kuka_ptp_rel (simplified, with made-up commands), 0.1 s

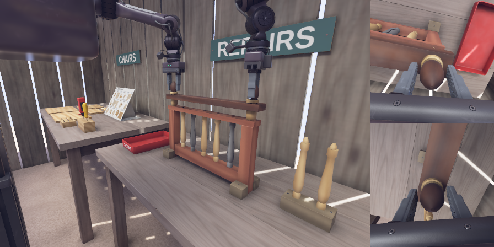R joints 118 40 -131 90 -67 21 -148, 539 -270 356, 0 0 -100, 97 26 0, 46. L joints 108 23 -117 78 -73 20 146, 568 149 354, 0 0 -100, -4 100 0, 46. Torso joints 828. Base. Camera -38 -539 406, 68 69 -25, 71 -71 0

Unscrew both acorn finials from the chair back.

R: PTP_REL {A1 -1.27, A2 0.54, A3 2.10, A4 -0.46, A5 -1.48, A6 -0.99, A7 11.20}
L: PTP_REL {A1 1.08, A2 -0.41, A3 -1.54, A4 0.69, A5 1.18, A6 0.61, A7 -11.44}
